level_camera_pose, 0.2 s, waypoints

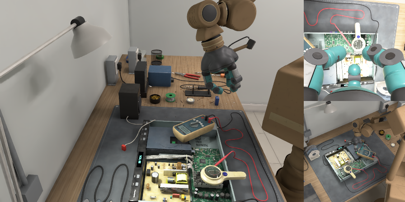R 227 333 654, 39 90 -20, -51 3 -86, 30, tips 0 -25 120, 22 13 119, -22 13 119. Camera 1471, 0 51 86, 100 0 0
R557583414539590480449503414030t500500500i500500500m500500500

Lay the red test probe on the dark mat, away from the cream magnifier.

R557589414539590480449503414030
